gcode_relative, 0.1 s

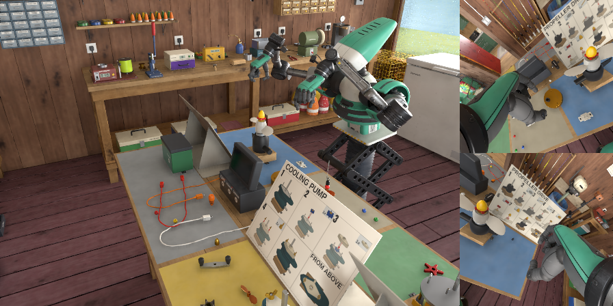R 495 -232 1142, -1 0 -100, 100 2 -1, 25, tips 16 19 107, 17 75 108, 6 44 74, -10 40 66, -21 39 59. L 487 165 1142, 0 0 -100, -100 -1 0, 29, tips 16 -16 124, 15 -77 126, 6 -43 74, -10 -40 66, -21 -39 60. Base. Camera 1311 1342 1657, -34 -82 -46, -92 39 -1

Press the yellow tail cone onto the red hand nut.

T2 G91 G1 X0.0 Y0.0 Z0.0 A0.0 B0.0 C0.0 S29.1
